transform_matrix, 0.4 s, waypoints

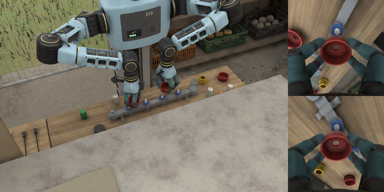R 361 -142 895, 1 0 -100, -83 56 0, 38, tips 19 -27 130, 19 28 131, -19 28 131, -19 -28 131. L 336 32 896, 1 1 -100, -90 -44 -1, 37, tips 19 26 130, 19 -27 131, -19 -28 131, -19 28 131. Base. Camera 1195 -385 1783, -67 24 -70, 36 93 -3
right matrix: -0.562 -0.827 0.005 0.361 -0.827 0.562 0.005 -0.142 -0.007 -0.002 -1.000 0.895; gripper: 0.038; thumb: 0.019 -0.027 0.130; index: 0.019 0.028 0.131; middle: -0.019 0.028 0.131; ring: -0.019 -0.028 0.131
left matrix: 0.441 -0.898 0.006 0.336 -0.898 -0.441 0.005 0.032 -0.002 -0.007 -1.000 0.896; gripper: 0.037; thumb: 0.019 0.026 0.130; index: 0.019 -0.027 0.131; middle: -0.019 -0.028 0.131; ring: -0.019 0.028 0.131
base: 0.000 0.000 0.000

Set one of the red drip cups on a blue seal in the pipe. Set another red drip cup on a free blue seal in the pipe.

right matrix: -0.561 -0.828 0.001 0.357 -0.828 0.561 0.006 -0.144 -0.006 0.002 -1.000 0.893; gripper: 0.024; thumb: 0.019 -0.015 0.128; index: 0.019 0.010 0.126; middle: -0.019 0.009 0.125; ring: -0.019 -0.010 0.126
left matrix: 0.441 -0.898 0.003 0.336 -0.898 -0.441 0.000 0.026 0.001 -0.003 -1.000 0.893; gripper: 0.023; thumb: 0.019 0.016 0.127; index: 0.019 -0.009 0.126; middle: -0.019 -0.009 0.126; ring: -0.019 0.009 0.126
